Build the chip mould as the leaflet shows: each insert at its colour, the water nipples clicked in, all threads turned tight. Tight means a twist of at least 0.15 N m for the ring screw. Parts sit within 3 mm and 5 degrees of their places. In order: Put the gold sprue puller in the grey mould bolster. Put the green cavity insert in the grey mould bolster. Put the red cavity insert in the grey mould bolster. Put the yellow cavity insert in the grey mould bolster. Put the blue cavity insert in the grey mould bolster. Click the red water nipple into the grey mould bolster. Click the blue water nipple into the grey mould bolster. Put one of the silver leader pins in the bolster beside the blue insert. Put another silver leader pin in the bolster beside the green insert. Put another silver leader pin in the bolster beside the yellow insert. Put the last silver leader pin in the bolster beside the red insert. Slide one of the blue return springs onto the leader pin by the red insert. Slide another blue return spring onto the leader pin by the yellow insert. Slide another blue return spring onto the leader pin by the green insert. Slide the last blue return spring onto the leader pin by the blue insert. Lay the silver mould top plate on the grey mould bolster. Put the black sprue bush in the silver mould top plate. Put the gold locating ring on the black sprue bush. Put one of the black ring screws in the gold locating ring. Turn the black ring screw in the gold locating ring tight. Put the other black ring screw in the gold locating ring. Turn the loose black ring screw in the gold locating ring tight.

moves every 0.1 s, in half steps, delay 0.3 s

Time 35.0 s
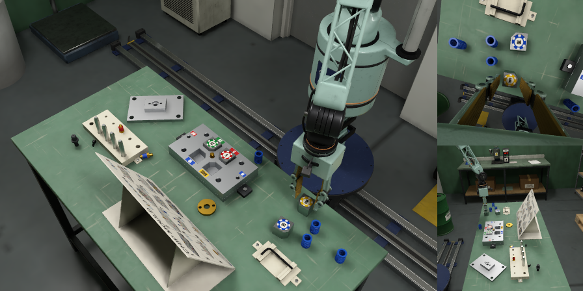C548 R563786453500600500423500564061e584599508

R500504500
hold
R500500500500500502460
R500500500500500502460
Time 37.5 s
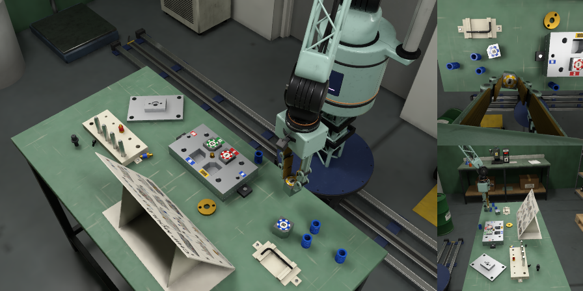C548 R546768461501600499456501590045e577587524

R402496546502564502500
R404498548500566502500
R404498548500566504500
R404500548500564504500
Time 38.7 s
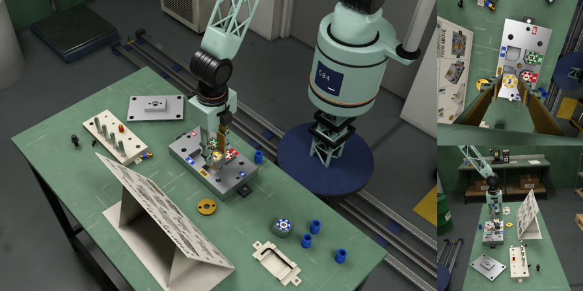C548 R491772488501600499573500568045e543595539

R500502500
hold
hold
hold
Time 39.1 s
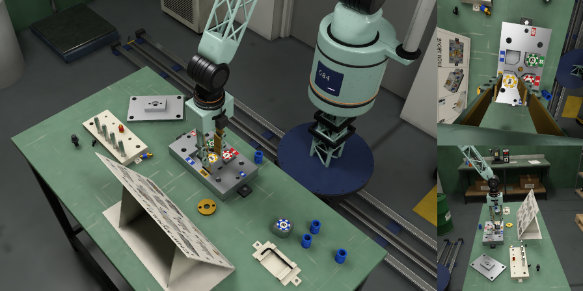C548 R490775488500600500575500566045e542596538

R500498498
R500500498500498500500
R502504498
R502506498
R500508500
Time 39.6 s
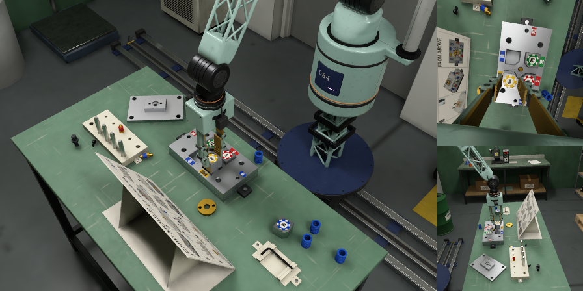C548 R490775488500600500575500566045e542597538

R500508500
R500506500
R500508500
R500508500
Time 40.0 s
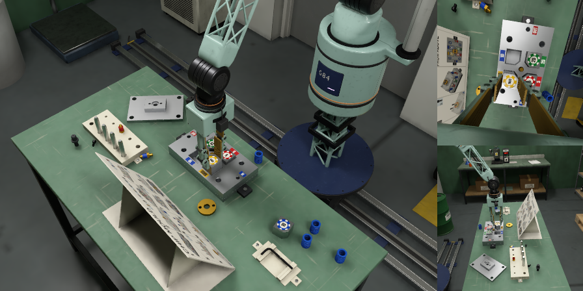C548 R490777488500600500575500567045e541598537

R500510500
R500508500
R500508500
R500508500
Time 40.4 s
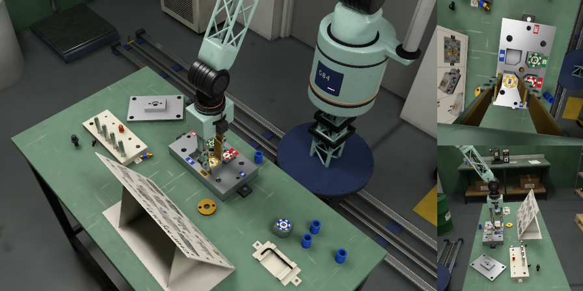C548 R490780488500600500575500567045e540600536

R500508500
R500506500
R500504500
hold
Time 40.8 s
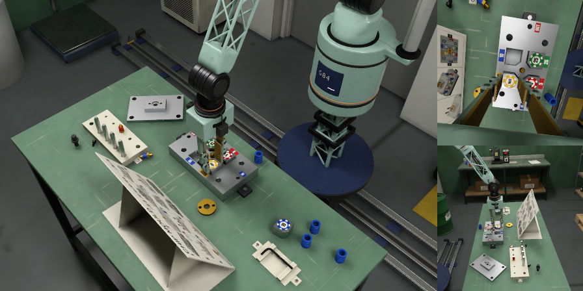C548 R490783488500600500575500567045e539601535

R500498500
hold
hold
R500502500500500500510
R500502500500500500507
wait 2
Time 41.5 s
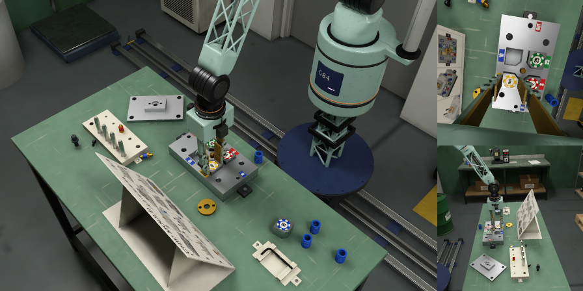C548 R490784488500600500575500567045e538602534

R500494500
R500482500
R509470493500500500512
R529462471500498500500
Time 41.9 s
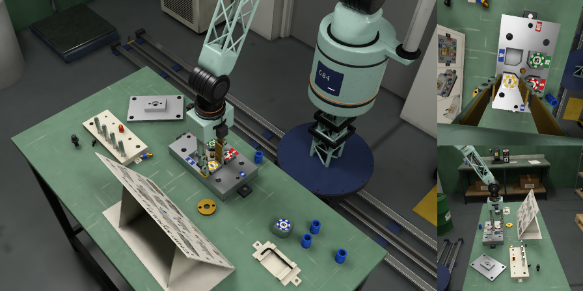C548 R490784488500600500575500567052e538602535

R549466449500494500500
R563478433502492500500
R569490427502492500500
R572496422500492500500
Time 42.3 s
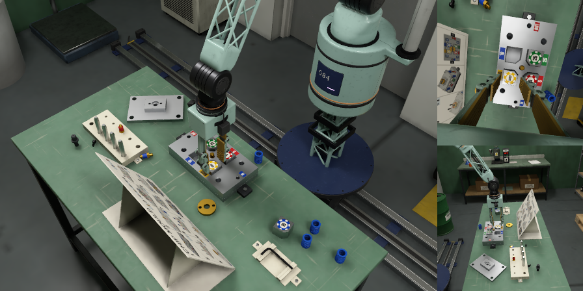C548 R494777484500600500574500567064e545598534

R573500424498492498500
R573500424498492498500
R570502422498492498500
R572502422498492498500
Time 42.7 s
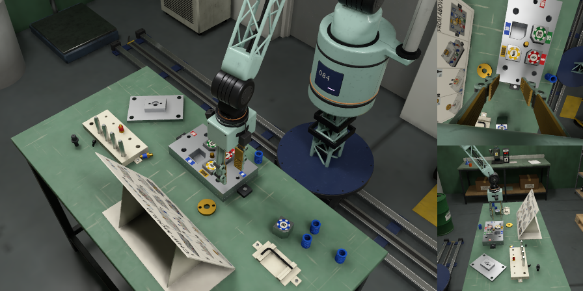C548 R508775469499600501570500572064e555598525

R573504424498492498500
R573504424498492498500
R571506426498492498500
R565512429498494498500
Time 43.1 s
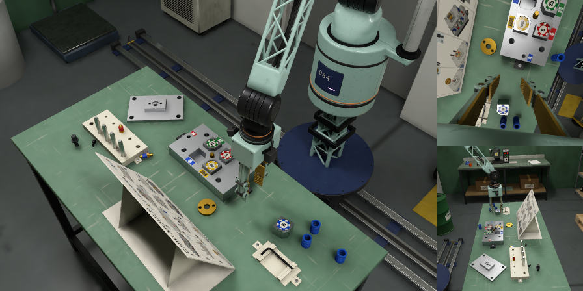C548 R524775453499600501566500575064e565601515

R556516442498494498500
R540518456
R525516473496496498500
R513514487
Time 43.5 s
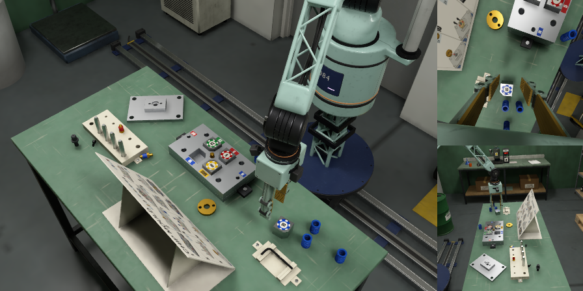C548 R538777438499600501562500579064e574605506

R506512495
R502508498
R500504500500500498500
hold
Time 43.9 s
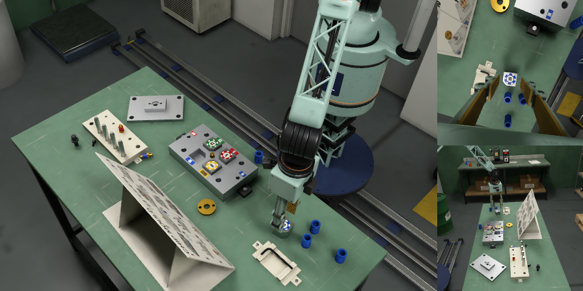C548 R543780432499600501560500580064e575607504

hold
hold
R500512500498500500497
R498524500
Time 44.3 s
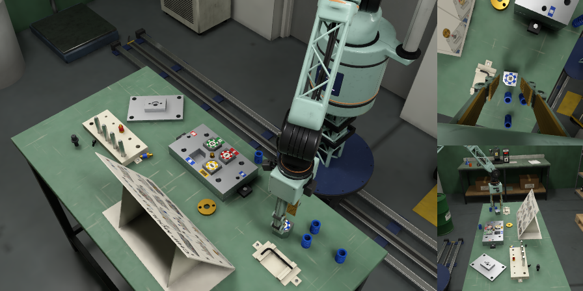C548 R543781432500600501560500580064e575608503

R498528500
R500522498
R500516500
R500512500
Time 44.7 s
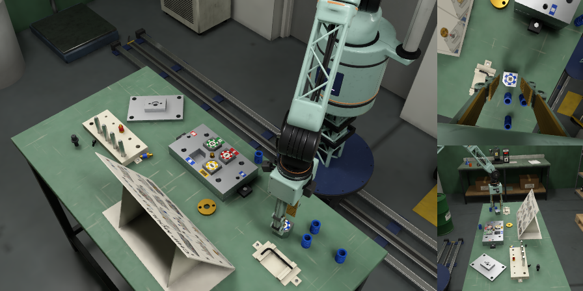C548 R543785432500600500560500580061e574610502

R500508500
hold
R500502500
R500500500500500500460
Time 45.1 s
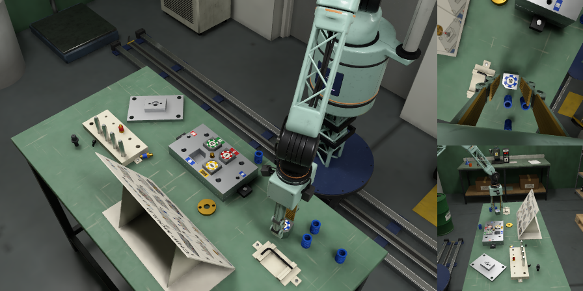C548 R543788432500600500560500580061e573612501

R500500500500500500460
R500500500500500500460
hold
R500500500500500500460
R500500500500500500490
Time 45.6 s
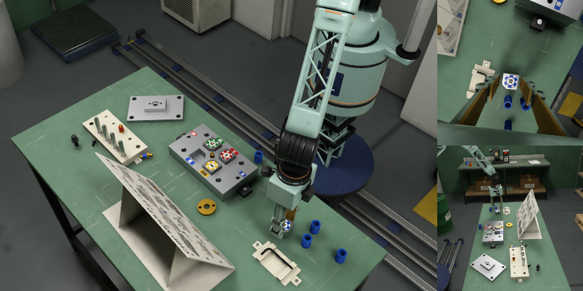C548 R543788432500600500560500580056e573612501

R500500500500500500490
R500500500500500500490
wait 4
R500490500
R498476502
R495446507500496500500
R486424516500492500500
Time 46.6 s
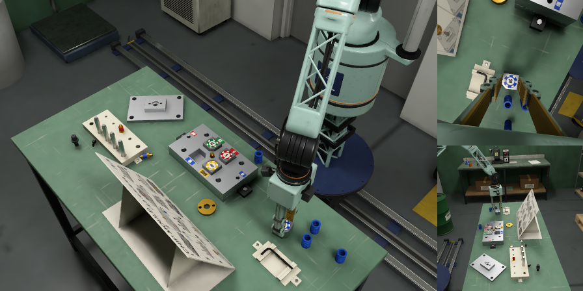C548 R543788432500600500560500580045e574612501

R467414534500480500500
R449424553500470498500
R437448569502462498500
R427468576502458500500
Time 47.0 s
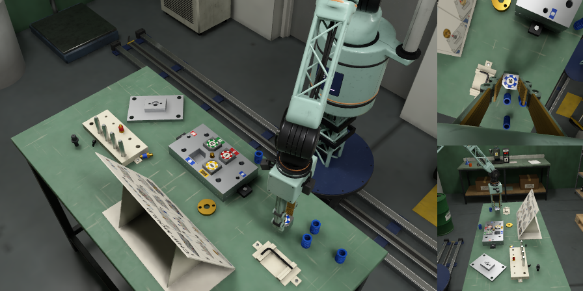C548 R541777435499600499556501583045e574603508

R426486580502456500500
R426490580502456500500
R426496580502456502500
R426498580502456502500
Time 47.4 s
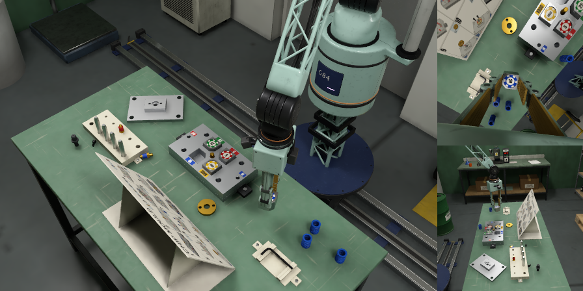C548 R527768449500600499530501595045e566595520

R426496580502456502500
R426496580502456502500
R426496580502456502500
R426496580502456502500
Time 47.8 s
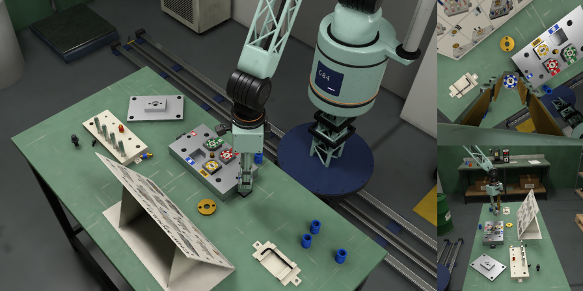C548 R512768466501600498498502600045e556593530

R426498580502456502500
R428502580502456504500
R432508577502458504500
R437514571502462502500
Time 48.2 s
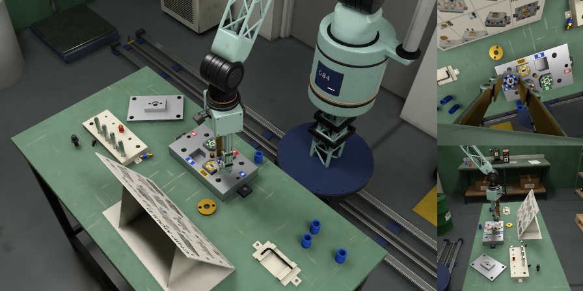C548 R496767482501600499465502594045e546592539

R451520553502470502500
R467522534502480502500
R484518518
R493512507502496504500
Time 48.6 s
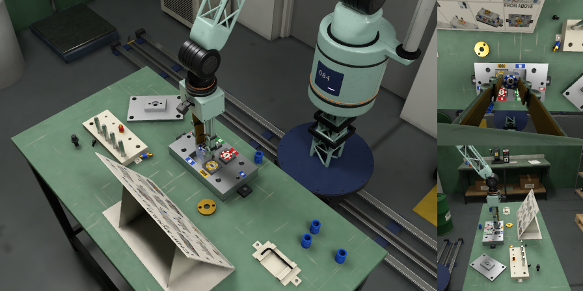C548 R482770498501600499439502579045e537594547

R500508502
R502502500
hold
hold
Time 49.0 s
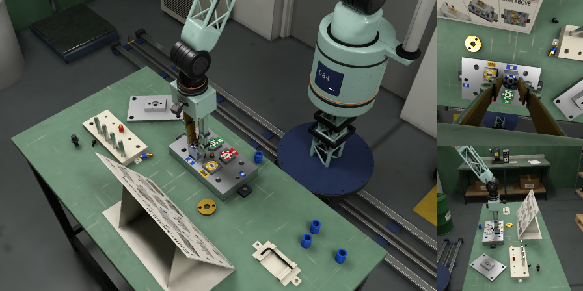C548 R478774501500600500433500575045e534596546

R500496500
R500498500500502498500
R500500500
R500504500
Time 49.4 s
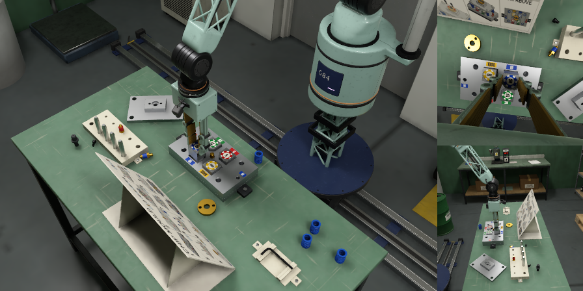C548 R478775501500600500433500575045e534597546

R500508500
R500508502
R502508502
R502508500
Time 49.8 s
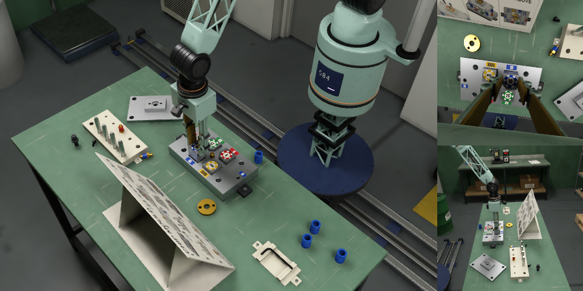C548 R478776501501600500434501575045e533598546

R500508500
R500508500
R500508500
R500510500
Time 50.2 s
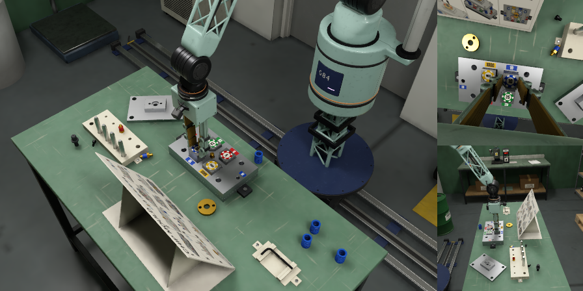C548 R478779501501600500434500575045e532599545

R500508500
R500506500
R500506500
R500506502
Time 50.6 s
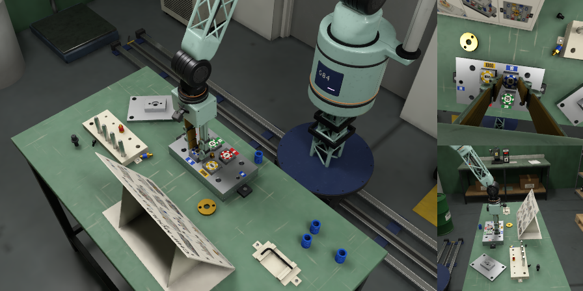C548 R478782501501600500434501575045e531601544

R500504500
hold
hold
R500502500500500500511
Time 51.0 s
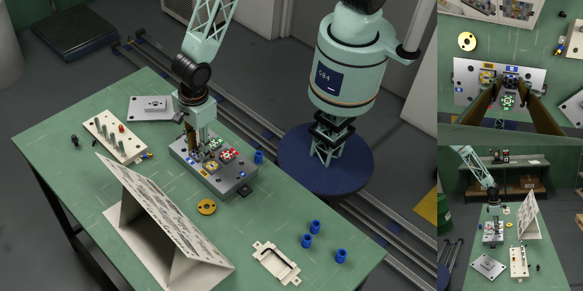C548 R478784501501600500434501575045e530602543

hold
hold
hold
R502494500
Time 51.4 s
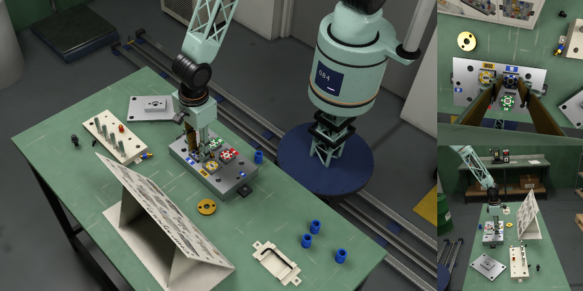C548 R478784501500600500434500575052e530602543

R500482500
R490468505500500500478
R464460520
R437462533
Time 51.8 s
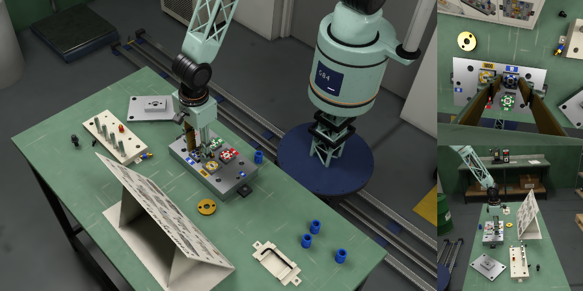C548 R478782501500600500434500575056e531601544

R418472543
R410484545
R406492548
R404496548
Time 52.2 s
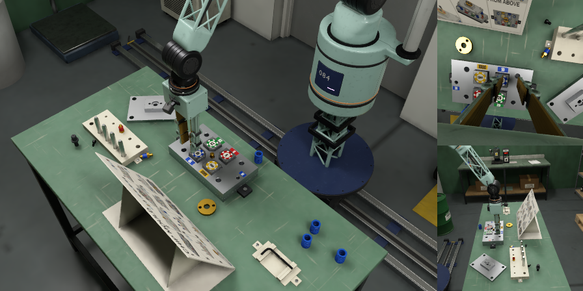C548 R467775507501600500434501575034e528599551

R404496548
R406496548
R406496548
R407496550
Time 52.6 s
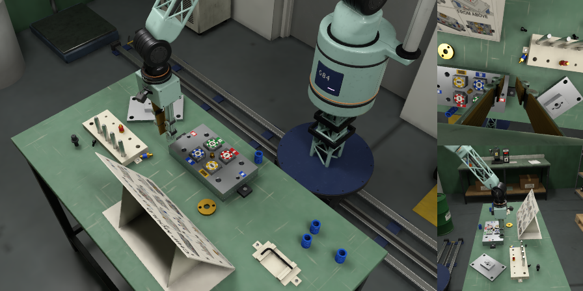C548 R447773517502600500434502575034e518605558

R407500550
R408502546
R412506543
R424510538501500506500
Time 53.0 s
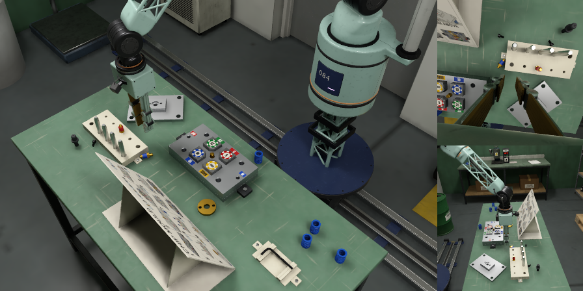C548 R427772527502600500434502575034e508612565

R445514528
R464514518
R481516508
R492512503
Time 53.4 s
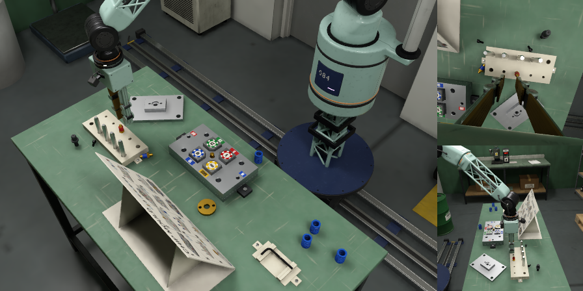C548 R411774535502600499434501575034e499620570

R498506500
R500504500
hold
R500500500
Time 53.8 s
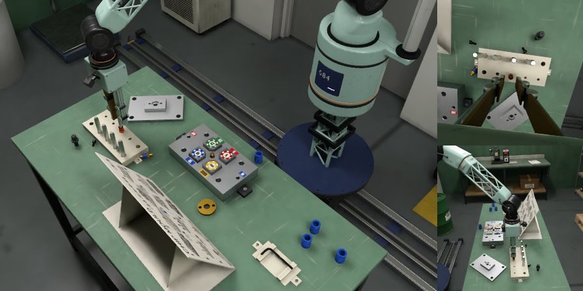C548 R409776536500600500434500575034e498622571

hold
hold
R498516500500498500500
R498534500
R498544498
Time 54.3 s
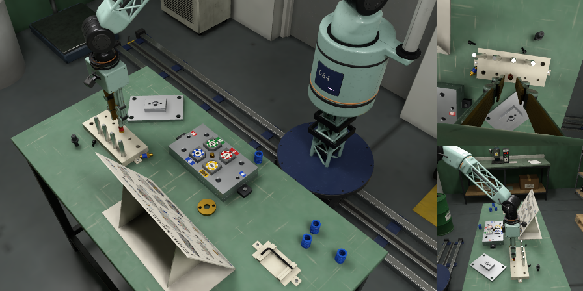C548 R409777536500600500434500575034e498622571

R498540500
R498528500500500500500
R500520500
R502510500
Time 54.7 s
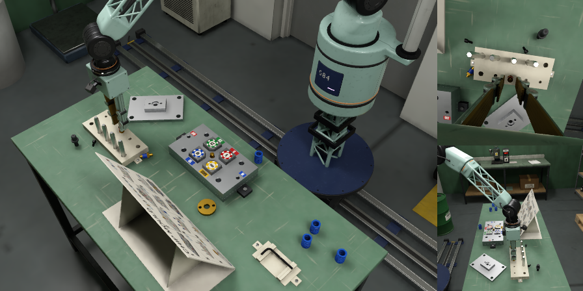C548 R408784536500600500433500575034e495627570

R500506500
hold
hold
R500500500500500500466
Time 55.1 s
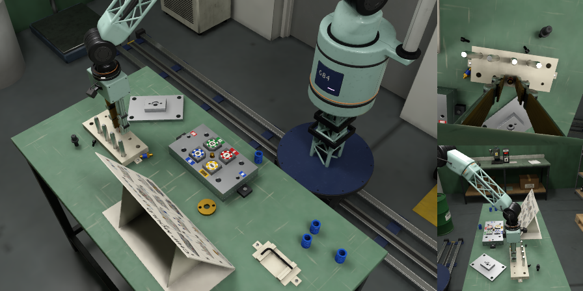C548 R408787536500600500433500575034e494629569

hold
R500500500
hold
hold
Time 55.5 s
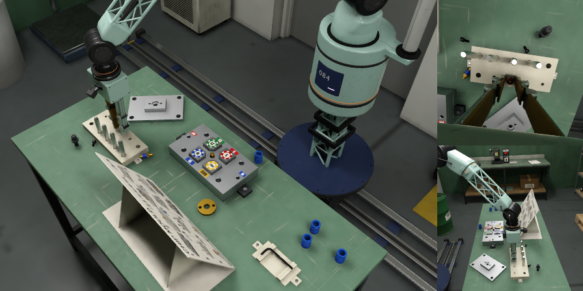C548 R408787536500600500433500575020e494629569

hold
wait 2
R500478500
R506458499
R535444492
